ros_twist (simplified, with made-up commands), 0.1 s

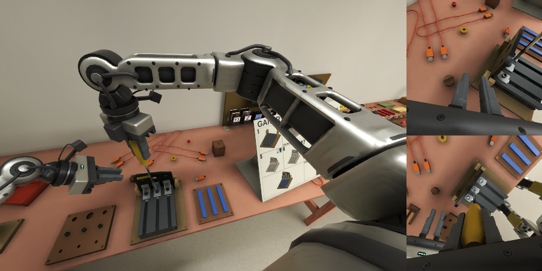R 420 18 263, -2 0 -100, -76 -66 2, 25. L 488 126 131, 15 -70 -70, -98 -20 -1, 18. Base. Camera 117 -34 540, 70 -31 -64, -41 -91 0

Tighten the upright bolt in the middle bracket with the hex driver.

right_twist: {linear: {x: 0.000, y: 0.000, z: 0.000}, angular: {x: 0.03, y: -0.02, z: -2.17}}
right_gripper: {position: 0.015}
left_twist: {linear: {x: 0.000, y: 0.000, z: 0.000}, angular: {x: 0.00, y: 0.00, z: 0.00}}
left_gripper: {position: 0.018}
cmd_vel: {linear: {x: 0.000, y: 0.000}, angular: {z: 0.00}}
